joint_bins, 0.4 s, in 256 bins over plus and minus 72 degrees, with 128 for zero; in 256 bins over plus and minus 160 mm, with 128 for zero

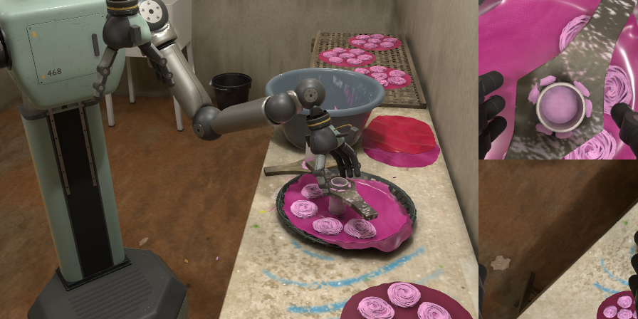R joints 146 2 -118 86 -70 58 80, 486 13 414, 0 0 -100, 0 100 0, 126, tips 0 -75 145, 23 74 147, 0 74 147, -23 74 147. L joints 31 12 13 89 40 -98 51, 652 462 98, 42 9 -90, 26 -97 2, 95, tips 0 58 145, 23 -56 146, 0 -56 146, -23 -56 147. Torso joints 678. Camera 1435 -361 798, -72 48 -49, 56 82 -2

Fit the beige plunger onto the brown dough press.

128 128 128 128 128 128 128 255 128 128 128 128 128 128 128 128 128 128 128 128 116 131 123 151 135 134 136 194 128 128 128 128 128 128 128 128 128 128 128 128 128
